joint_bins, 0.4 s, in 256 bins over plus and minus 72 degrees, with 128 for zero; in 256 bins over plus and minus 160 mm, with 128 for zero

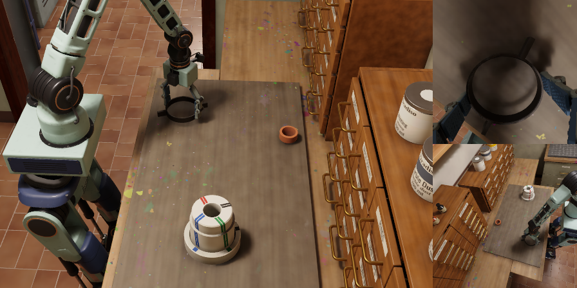R joints -49 31 -7 122 7 27 -23, 323 275 54, 0 -1 -100, 87 -50 0, 113. Torso joints 426. Base. Camera 505 -1073 1204, -4 72 -70, 100 5 0

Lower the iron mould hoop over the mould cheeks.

141 113 119 138 131 134 132 191 128 128 128 128
